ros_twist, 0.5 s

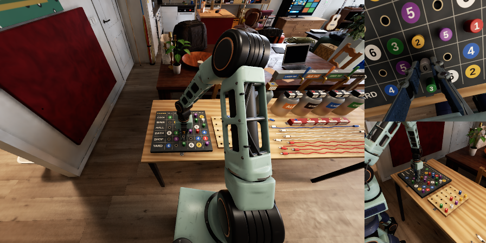R 438 189 851, 0 -1 -100, 15 -99 1, 24. Base. Camera -4 144 1535, 64 8 -77, 12 -99 0

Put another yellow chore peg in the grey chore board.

twist: {linear: {x: 0.002, y: -0.003, z: 0.037}, angular: {x: 0.00, y: 0.00, z: 0.00}}
gripper: {position: 0.036}
cmd_vel: {linear: {x: 0.000, y: 0.000}, angular: {z: 0.000}}
